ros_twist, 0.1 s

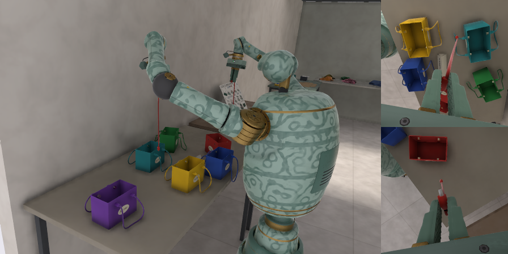R 570 -327 433, 1 15 -99, 100 -9 -1, 11. L 517 265 432, -2 -16 -99, 100 -9 0, 11. Base. Camera -452 1065 688, 66 -68 -31, -70 -71 6

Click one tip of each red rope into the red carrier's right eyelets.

right_twist: {linear: {x: 0.000, y: 0.000, z: 0.000}, angular: {x: 0.00, y: 0.00, z: 0.00}}
right_gripper: {position: 0.000}
left_twist: {linear: {x: 0.000, y: 0.000, z: 0.000}, angular: {x: 0.00, y: 0.00, z: 0.00}}
left_gripper: {position: 0.000}
cmd_vel: {linear: {x: 0.094, y: -0.070}, angular: {z: -0.37}}
